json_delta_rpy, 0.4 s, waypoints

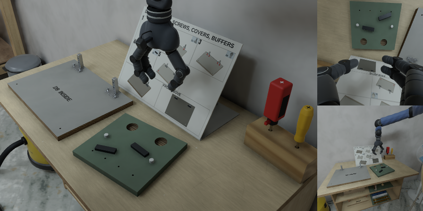R 651 -329 185, 0 0 -100, 34 94 0, 60, tips 0 -42 167, 15 40 169, -15 40 169. Base. Camera -70 -588 662, 76 28 -59, 33 -94 -1

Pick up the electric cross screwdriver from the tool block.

{"arm": {"position": {"x": -5.3, "y": -74.2, "z": 22.7}, "rotation": {"roll": 0.1, "pitch": 0.5, "yaw": -25.7}, "thumb": {"thumb_x": 0.0, "thumb_y": 0.7, "thumb_z": -0.2}, "index": {"index_x": 0.0, "index_y": 0.3, "index_z": 0.1}, "middle": {"middle_x": 0.0, "middle_y": 0.3, "middle_z": 0.1}}, "base": {"forward": 0.0, "left": 0.1, "turn_left": 0.0}}
